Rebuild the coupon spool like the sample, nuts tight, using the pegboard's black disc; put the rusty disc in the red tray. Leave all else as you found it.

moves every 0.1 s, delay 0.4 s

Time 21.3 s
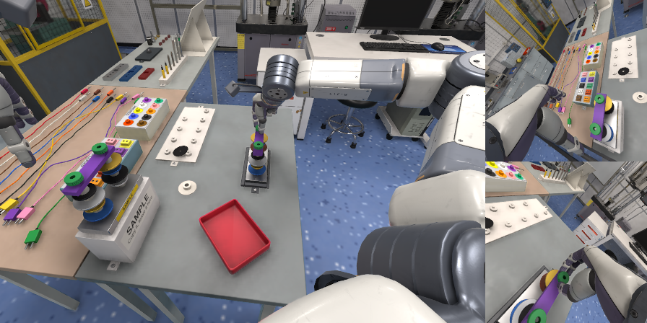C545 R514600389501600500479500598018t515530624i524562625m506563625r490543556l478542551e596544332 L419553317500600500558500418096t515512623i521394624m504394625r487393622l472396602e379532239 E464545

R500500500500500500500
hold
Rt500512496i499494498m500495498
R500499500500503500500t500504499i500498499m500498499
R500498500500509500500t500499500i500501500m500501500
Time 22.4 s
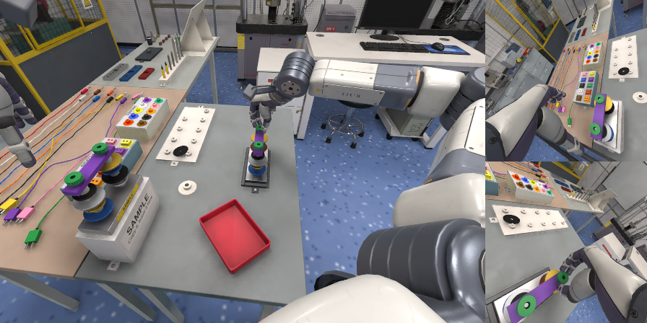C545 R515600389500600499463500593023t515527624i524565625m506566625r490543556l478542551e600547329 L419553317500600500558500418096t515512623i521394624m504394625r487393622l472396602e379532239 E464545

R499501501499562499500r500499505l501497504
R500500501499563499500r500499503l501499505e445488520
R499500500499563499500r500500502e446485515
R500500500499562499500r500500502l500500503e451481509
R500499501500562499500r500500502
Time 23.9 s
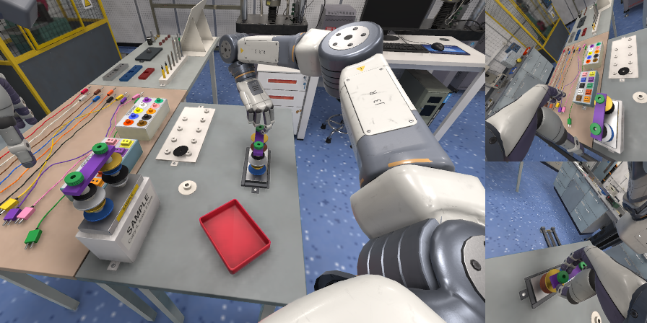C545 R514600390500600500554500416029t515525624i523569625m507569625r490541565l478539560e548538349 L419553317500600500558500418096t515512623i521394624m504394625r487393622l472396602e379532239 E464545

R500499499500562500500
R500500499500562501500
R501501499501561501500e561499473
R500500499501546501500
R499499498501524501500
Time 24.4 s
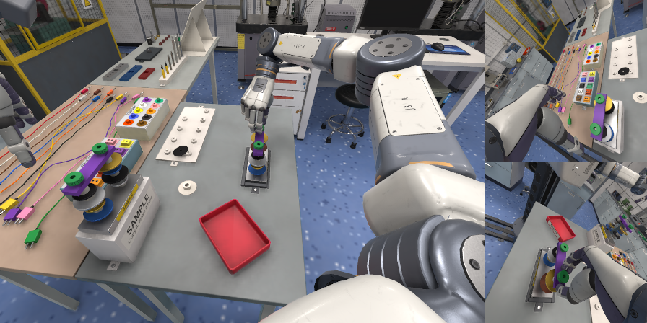C545 R515600390501600500456500410029t515525624i523569625m507569625r490540566l478539560e564541347 L419553317500600500558500418096t515512623i521394624m504394625r487393622l472396602e379532239 E464545

hold
hold
hold
R500501500t500504500i500496500m500495500
R500502500500496501500
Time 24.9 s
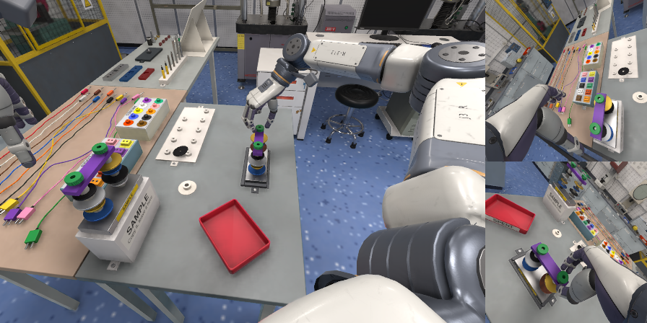C544 R515600390500600500404500472029t515525624i523569625m507569625r490540566l478539560e587541338 L419553317500600500558500418096t515512623i521394624m504394625r487393622l472396602e379532240 E464545

R500502501500477500500i500496500m500495500
R500502501500455500500t500503500i500495500m500499500
R499501501500441500500t500503501i500499500
R499501501500438500500t500502500i500498499m500497499
R500501501500437499500t500509497i499495498m499494498r500500498l501500498
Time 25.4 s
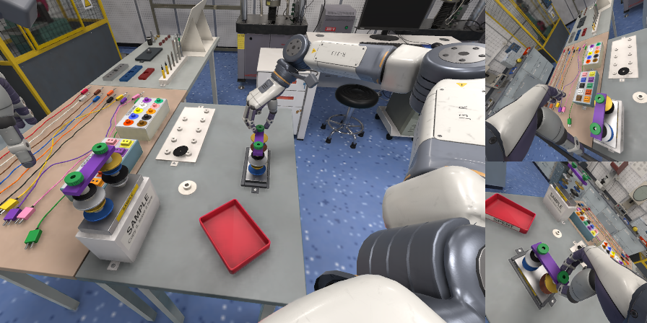C544 R515601390500600500405500468023t515528624i524566625m507565626r490540566l478539560e587541338 L419553317500600500558500418096t515512623i521394624m504394625r487393622l472396602e379532239 E464545

R500501500500437499500t501516494i499490497m499490496r500500497e444498512
R500501500500437499500t501517494i498489497m499490496r500500497l501500497
R500500501500437499500m500490496r500500497
R500500501500437499500t501517495r500500497l500500498e475488500
R500500501500437499500r500500497l500500498
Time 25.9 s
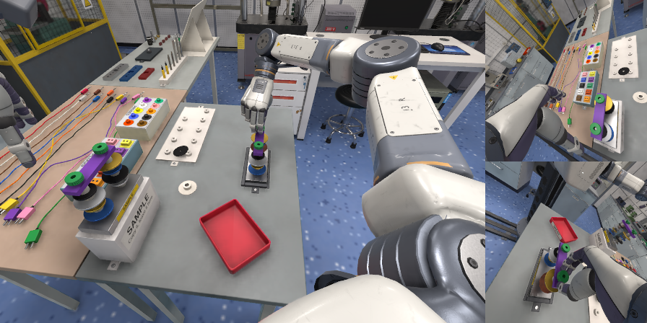C544 R515601390499600500472500404019t516530624i524566625m506564625r490540565l479539559e563542348 L419553317500600500558500418096t515512623i521394624m504394625r487393622l472396602e379532239 E464545

R500500501501438499500r500500497l500500498
R500500501501438500500
R500500501500438500500r500501497l500501498e518482494
R500500501500437500500
R500500501500437500500
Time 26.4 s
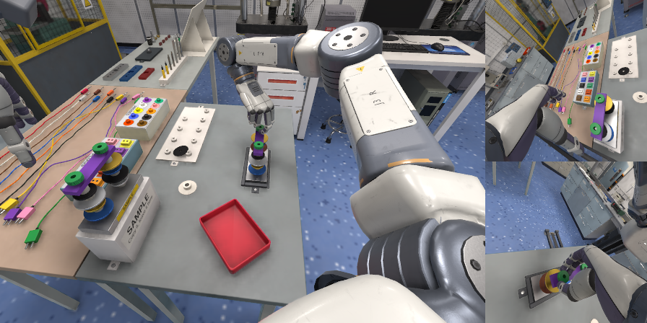C544 R514601390500600499570500428018t515531624i523565625m506563625r490540560l479540555e548538350 L419553317500600500558500418096t515512623i521394624m504394625r487393622l472396602e379532240 E464545

R500500501501437501500t502517494r499501499l500501498
R500501501500437501500
R499501500500436501500e556514487
R499500500500437501500t503518494m500491497r500502499
R500500500500437501500e561528479
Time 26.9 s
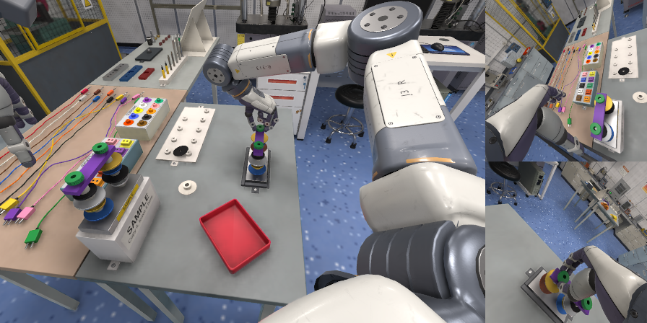C544 R515600390501600499597499523018t514531624i523564625m506563625r490541557l479541553e557531347 L419553317500600500558500418096t515512623i521394624m504394625r487393622l472396602e379532240 E464545

R500500500500437501500
R500500500501438501500
R500500500501442501500
R500500500501446500500
R499500501501459500500
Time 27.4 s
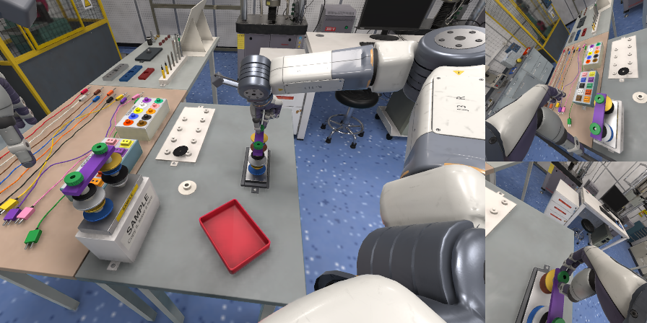C544 R515600389501600499528501596018t514530624i523564625m506563625r490543556l478541551e582536340 L419553317500600500558500418096t515512623i521394624m504394625r487393622l472396602e379532239 E464545

R499500501501477501500
hold
hold
hold
R499499500499503499500t501510498i500496499m500496499
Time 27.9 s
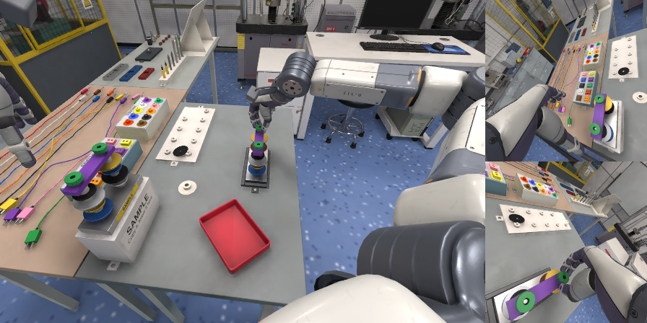C544 R515600390500600501447500585018t515530624i523563625m506562625r490543556l478541551e600546329 L419553317500600500558500418096t515512623i521394624m504394625r487393622l472396602e379532239 E464545

R499499500499509499500t500501500i500501500m500500501
R499499500499525499500t500498500i500502500m500502500e492501508
R499499499500541500500t500496500i499504500m500504500
R499500499500554500500i500504500m500504499
R499500501501560499500
R499500501500562499500t501499500i500501500m500503500r500499502l500499502
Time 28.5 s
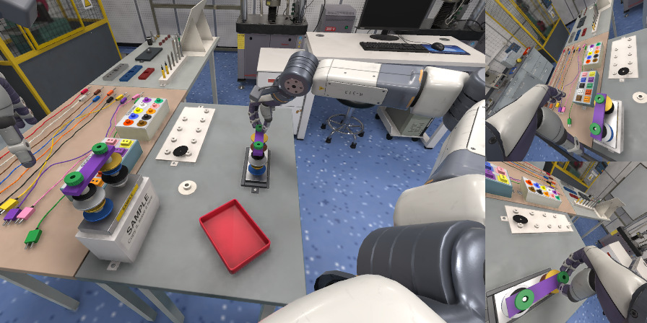C545 R515600390500600500448500585019t514529624i524564625m506563626r490543556l478541551e600547329 L419553317500600500558500418096t515512623i521394624m504394625r487393622l472396602e379532239 E464545

R499500501500563499500r500498506l501498505e447483527
R500500500500563499500t501499500r500499505l500499504
R500499501500563498500i500501500r500499503e444488520
R500499500500563498500r500500502l500500502e447487515
R500500500500563498500r500500502e448482510
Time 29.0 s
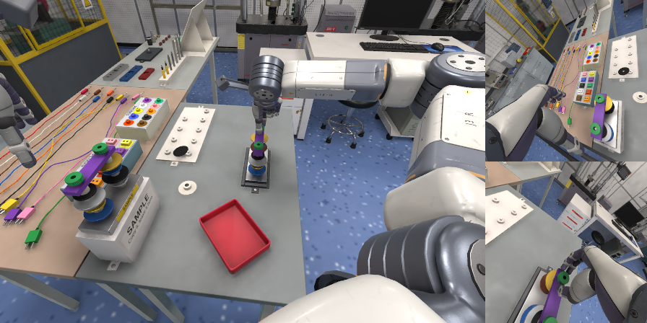C544 R514600390499600500528501596028t514525624i523569625m506568625r490543556l478541551e587544339 L419553317500600500558500418096t515512623i521394624m504394625r487393622l472396602e379532239 E464545

R500499501500562499500r500500502e455488507
R500499501500562499500r500500502l500500502e461494505
R501500501500561499500r500500502
R500500501500562500500r500500502e477505503
R500500500500561500500l501500501e486507502
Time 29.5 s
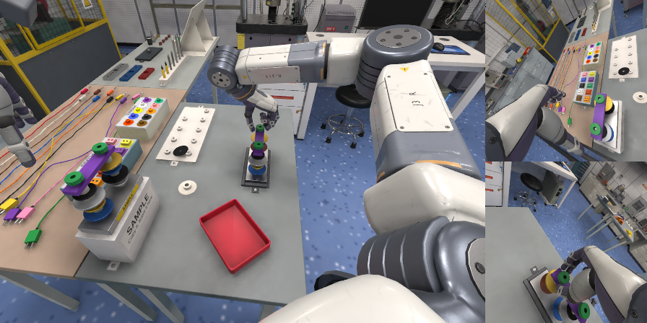C545 R514600389500600500597500524030t515524624i523569625m506569625r490541562l478540557e562537347 L419553317500600500558500418096t515512623i521394624m504394625r487393622l472396602e379532239 E464545

R501499500500562500500r500499501
R501500500500561500500r500499501
R502500500500562501500e521508501
R502500500500561501500
R502500500500562500500
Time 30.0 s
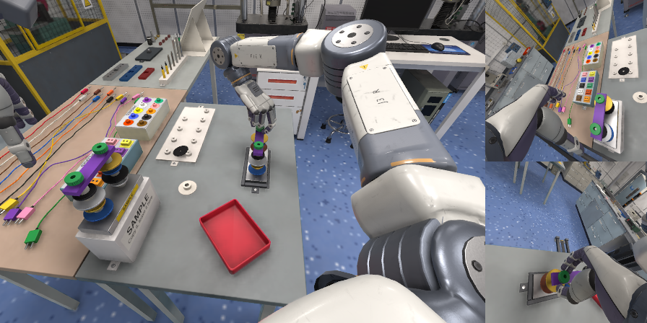C545 R514600390500600500570500429030t515524624i523569625m506569625r490541565l478540559e548537349 L419553317500600500558500418096t515512623i521394624m504394625r487393622l472396602e379532239 E464545

R501500499500562500500
R501499499500562501500
R501499499501562501500
R501500499501561501500
R499501498500546501500
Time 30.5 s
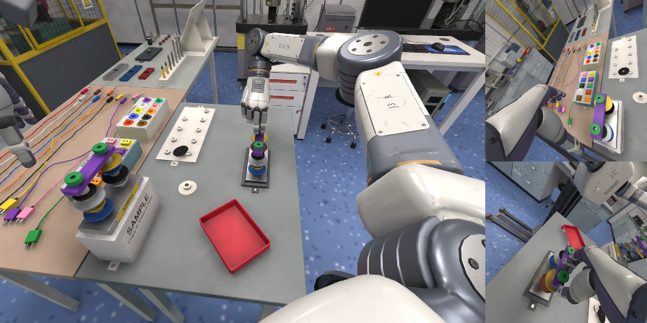C545 R515600390500600500475500403030t515524624i523569625m506569625r490540566l479540559e559541348 L419553317500600500558500418096t515512623i521394624m504394625r487393622l472396602e379532239 E464545

R499500498500523502500
hold
hold
R499500500
Rt500505500i500496500m500495500
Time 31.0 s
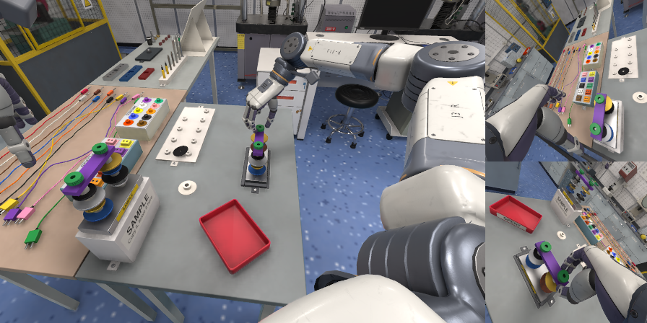C544 R515600390500600499406500466030t515524624i523570625m506569625r490540566l479540559e585542339 L419553317500600500558500418096t515512623i521394624m504394625r487393622l472396602e379532239 E464545

R500501500
R500501500501492499500i500496500m500495500
R500501501501472499500t500504500i500496500m500496500
R499501501500451499500t500501500i501500500m500499499
R499501501500440500500t500508498i500496499m500495498r500500498l500500499e441498525
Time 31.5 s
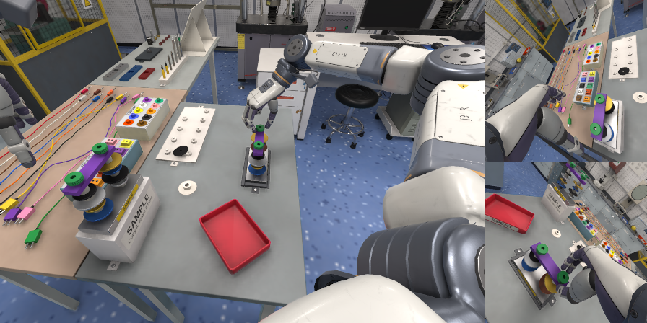C545 R515600390499600500404499472028t515525624i523569625m506568626r490540566l479540559e587542338 L419553317500600500558500418096t515512623i521394624m504394625r487393622l472396602e379532239 E464545

R499501501500438500500t501515495i499492497m500492496r500500497l500500497
R500500501500437500500t501518493i498491497m500491496
R500500500500437499500t501517494i498490497r500500497
R500500500500438499500m500491497r500500497l501501498e456495506
R500500500500438499500i499489497l501501498
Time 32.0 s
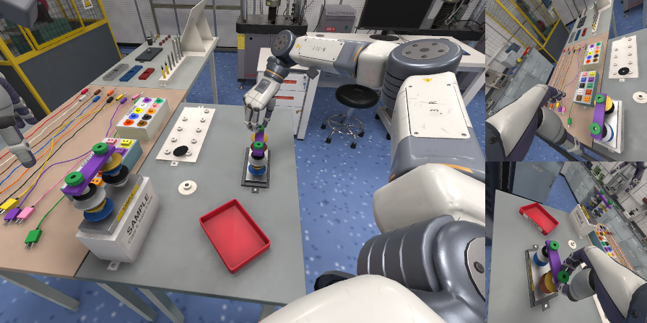C544 R515601390500600501432500427020t516530624i524566625m506564625r490540566l479540559e573542345 L419553317500600500558500418096t515512623i521394624m504394625r487393622l472396602e379532239 E464545

R500499500500438499500r500500497l501501498
R500500501500437499500l500500498e490486498
R500500501500437500500r500501497l500500498
R500500501500437500500
R500500501500437500500l500501498e519482494
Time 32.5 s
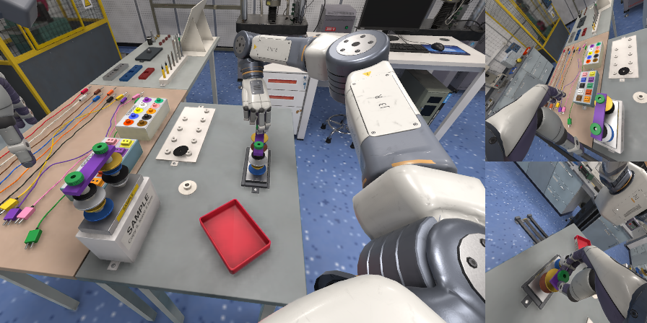C544 R515600390499600500528500404017t515532623i523566625m506563625r490540561l479540555e551540350 L419553317500600500558500418096t515512623i521394624m504394625r487393622l472396602e379532239 E464545

R500500501501437500500r499501498
R500500501501437501500
R500500501500437501500t504518494r500501499
R500500501500437501500
R499500501500438501500i499491498r500502499e555517487
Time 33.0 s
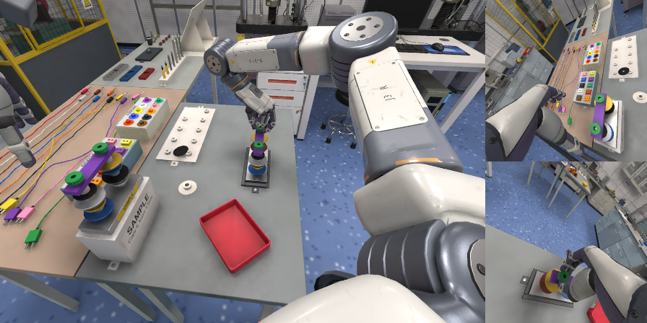C544 R514601390500600499597500476017t514532623i524565625m506563625r490541558l479541552e552533348 L419553317500600500558500418096t515512623i521394624m504394625r487393622l472396602e379532239 E464545

R499500501500438501500
R500500501500438501500
R500500501500437501500
R499500500500437502500e552530472
R499500500500442502500t504518494i498492497
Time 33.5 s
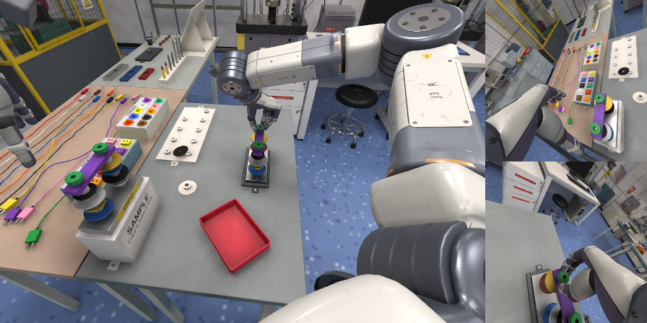C544 R515600390501600499576500565017t514531624i524564625m506562625r490542556l478542551e572532343 L419553317500600500558500418096t515512623i521394624m504394625r487393622l472396602e379532240 E464545

R500500500500447501500
R499499501501462500500
R499498500501481500500
R499497500
hold
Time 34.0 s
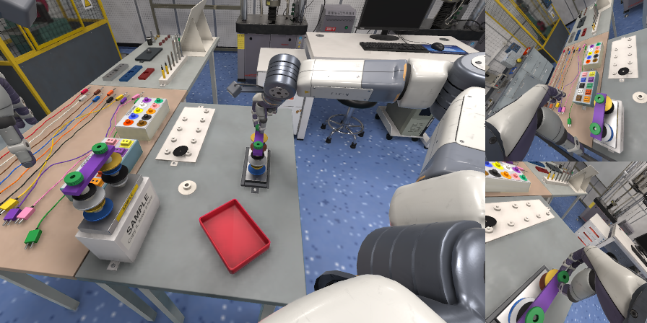C544 R515600390501600499484501599017t515531624i524564625m506562625r490543556l478542551e596544332 L419553317500600500558500418096t515512623i521394624m504394625r487393622l472396602e379532239 E464545

hold
R498498500500503501500t502517495i499492498m500494498
R498499500500509501500t501508498i500496499m500497499
R499499499500525500500t500499500i500501500m500501500e492499507
R498499499500541499500t501498500i500503500m500502500
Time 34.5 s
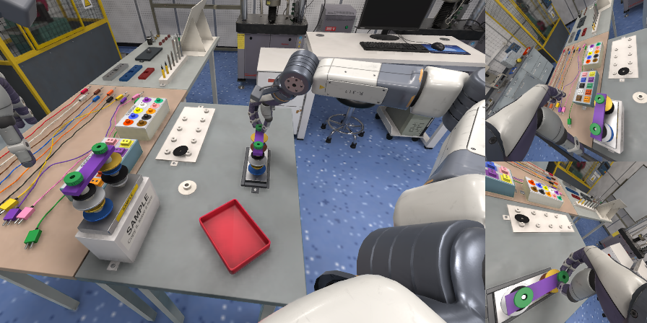C545 R515600389501600500444500583017t516530624i523564625m506561625r490543556l478542551e601547328 L419553317500600500558500418096t515512623i521394624m504394625r487393622l472396602e379532239 E464545

R498500500500554499500t501496500i500505500m500504500e470494523
R498499500500560500500
R499500500500563500500i499500500
R499500501501564499500i500498500e445483528
R500500501500564498500i500498500
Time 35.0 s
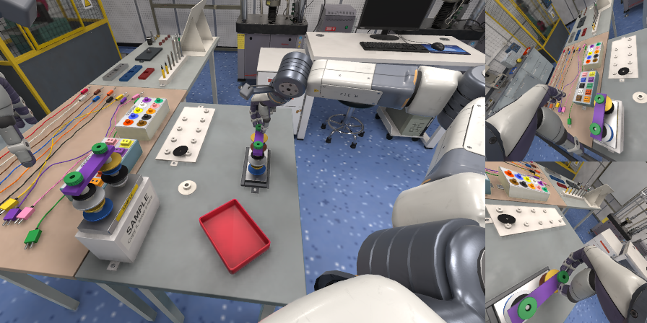C545 R515600389500600499469501595021t516528624i524566625m506563625r490543556l478542551e598546331 L419552317500600500558500418096t515512623i521394624m504394625r487393622l472396602e379532239 E464545

R500499501500564498500e444487520
R500499500500564498500i500501500m500502500r500499502l500499501e446486515
R500499500500563498500t499499500l501498503e449482510
R500498501500563499500e455488507
R501499501500563499500m500501500r500499502l501498503e462495505
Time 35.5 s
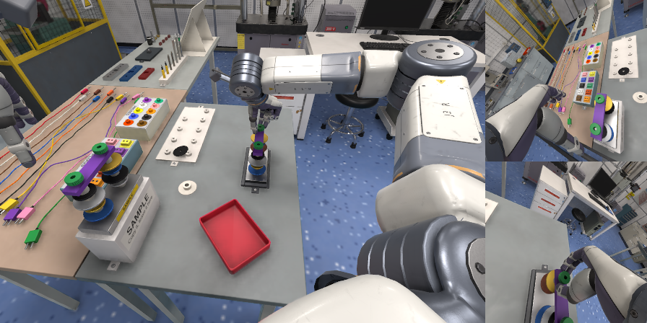C545 R514600390499600499563501577026t517525624i523567625m506567625r490543556l478542551e577541343 L419553317500600500558500418096t515512623i521394624m504394625r487393622l472396602e379532239 E464545

R501500501500562499500i500501500r500497504l500498503
R501500500500562499500r500498506l500500505e477504503
R501501500500561500500e485504502
R501499500500562500500r500501503
R500499500500561500500r500500502l500500501
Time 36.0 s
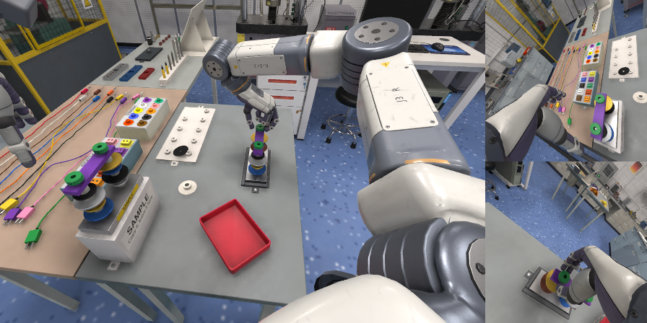C544 R514600390499600500599501483029t516525624i523568625m506569625r490542558l479539554e555536348 L419553317500600500558500418096t515512623i521394624m504394625r487393622l472396602e379532239 E464545

R501500500500562500500r500500502l500500501
R501500500500562500500
R502500500500562501500
R502500499500562501500
R501500499500563501500
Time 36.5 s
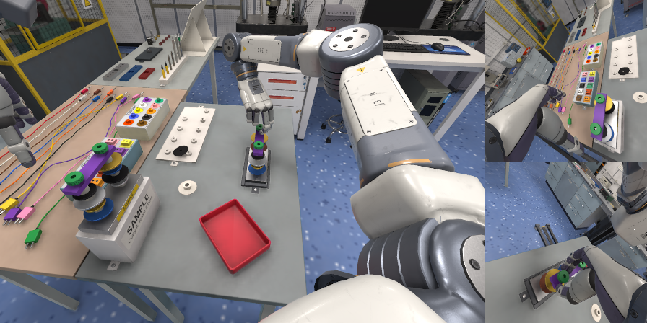C544 R514600390500600500536500407029t516525624i524569625m506569625r490540565l479539559e549539350 L419553317500600500558500418096t515512623i521394624m504394625r487393622l472396602e379532239 E464545

R501500499500563501500
R500500499501562501500
R500500498501545501500e544499478
R499500498501523501500
hold
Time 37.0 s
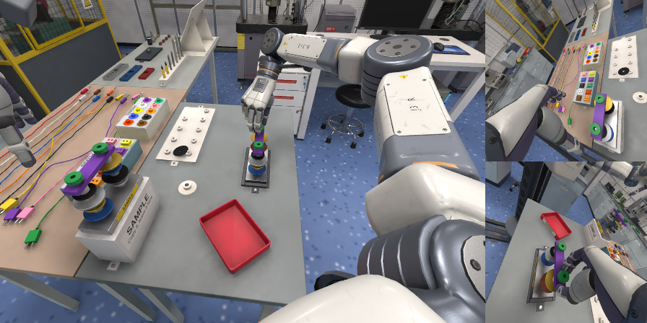C545 R515600390501600500439501421029t516525624i524569625m506569625r490540566l478539560e570541346 L419553317500600500558500418096t515512623i521394624m504394625r487393622l472396602e379532239 E464545

hold
hold
Rt499504501i500496501m500495500
R500500500500496500500
R500501500500477500500t500504500i500495500m500494500
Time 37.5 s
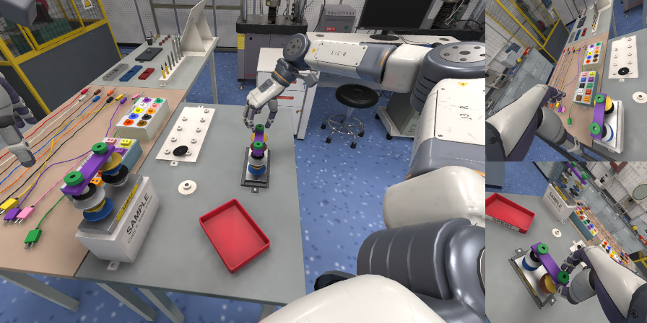C544 R515600390500600500404500471029t516525624i524569625m506569625r490540566l478539560e587541338 L419552317500600500558500418096t515512623i521394624m504394625r487393622l472396602e379532239 E464545

R499500501500455500500i500498499m500499499
R499500501500441500500t500506498i500496498m500497498r500500499l500500499
R499500501499437500500t501512496i499493498m500494497r500500497l501500497
R500500501500437499500t501519494i498489497m499491497
R500499500500437499500t501517495r500500497
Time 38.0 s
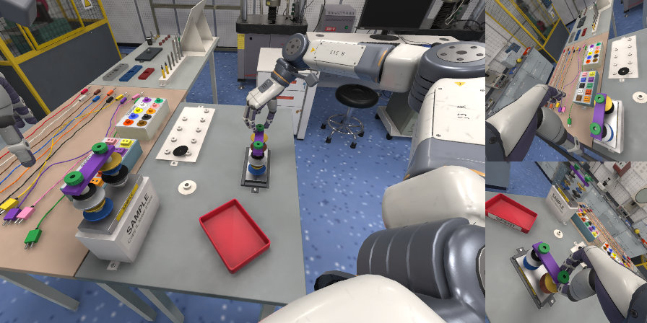C544 R515600390500600501408500462022t515528625i524566626m506565626r490540566l478539560e585541339 L419552317500600500558500418096t515512623i521394624m504394625r487393622l472396602e379532240 E464545

R500499500500437499500i499488497r500500497l501500498e453495507
R499499500500437499500t502516495m500492497l500500498
R499499501500437499500t502513496i499490498m500494498r500500497l500500498e475485499
R500500501500437500500t502511497i498491498r500500497l500500498
R500500501500438500500t502513496i498490497m500493497l500501498
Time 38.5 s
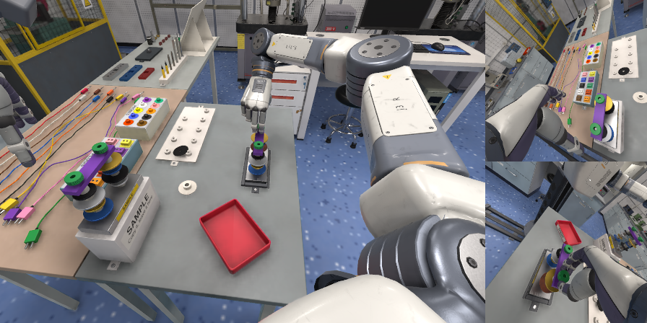C545 R515600390499600500483500401018t515532624i523566625m506563625r490540563l479539557e558542349 L419552317500600500558500418096t515512623i521394624m504394625r487393622l472396602e379532239 E464545

R500500501500437500500t502515495i498489496r500501498l500501498e510481495
R500500501501438500500t502516495m500492497l500501498
R500499501501437500500t503516495r499501498
R500499501500437501500r499501499l500501499
R500499501500437501500
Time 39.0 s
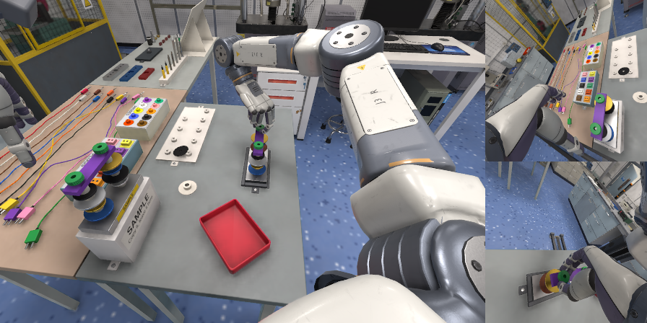C544 R514600390500600499577500436018t515531624i524565626m506563625r491540559l479540553e548536349 L419553317500600500558500418096t515512623i521394624m504394625r487393622l472396602e379532240 E464545

R500500500500437501500
R500500500501437501500t504518494r500502499e555514487
R500500501500436501500
R500500501500437501500e562528479
R500499500500437501500
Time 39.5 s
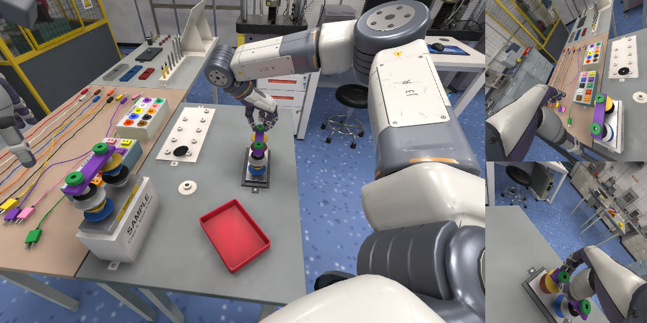C544 R514600390501600499594500534017t514531624i523564625m505563625r490541557l478541551e561530346 L419553317500600500558500418096t515512623i521394624m504394625r487393622l472396602e379532239 E464545

R500499500501438501500
R499499500501442501500
R499499500500446501500
R499498501500458502500
R500497501500477502500
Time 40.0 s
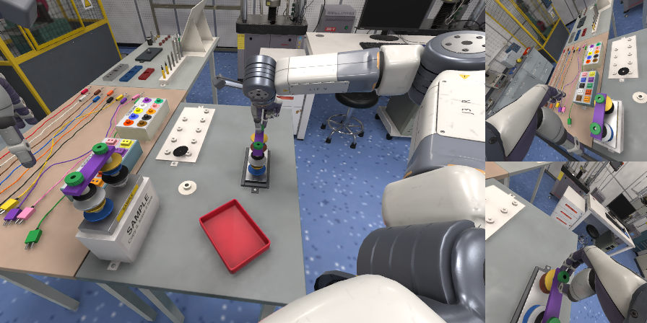C544 R515601390501600499518501598017t515530624i523564625m505562625r490543556l478541551e587539337 L419553317500600500558500418096t515512623i521394624m504394625r487393622l472396602e379533239 E464545

R499497500501492501500
hold
hold
hold
R499498500500503500500t500509498i499495499m500497499
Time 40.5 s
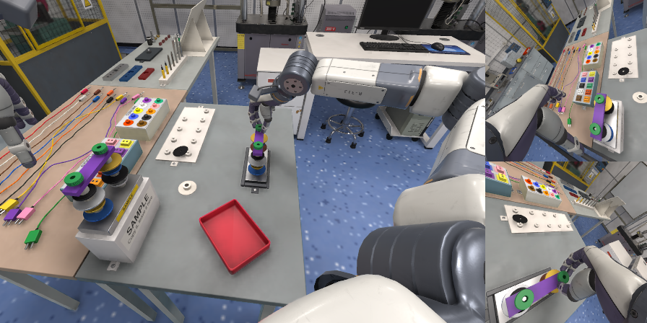C545 R515600389500600500447501585017t516530624i523564625m505562625r490543556l478541551e600547328 L419553317500600500558500418096t515512623i521394624m504394625r487393622l472396602e379533239 E464545

R499499500500509500500t499500500i500499500m500499500
R499500500500525500500t500498500i500502500m500502500e491501508
R499500500500541500500t501496500i500504500m500504500
R499500499500554500500i500504500m500504500
R499500500500559500500i500502500m500503500
R499500500500562499500t500499500m500503500r500499501l500499501
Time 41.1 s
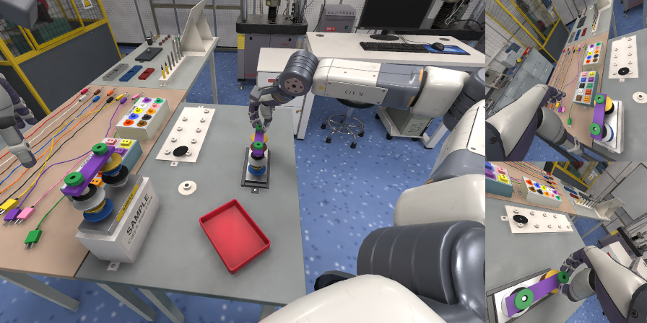C545 R515600390500600500448500585019t515529624i523565625m506562625r490543556l478541551e600547329 L419553317500600500558500418096t515512623i521394624m504394625r487393622l472396602e379532239 E464545

R499501501500562499500r500500503l500499504
R499500501500563499500t499499500i500501500r500499504l500499503e445487524
R500501500500563499500m501501500r500498507l501499506
R500500500499563498500e447488515
R500501499499562499500r500499505l501499504e449482510
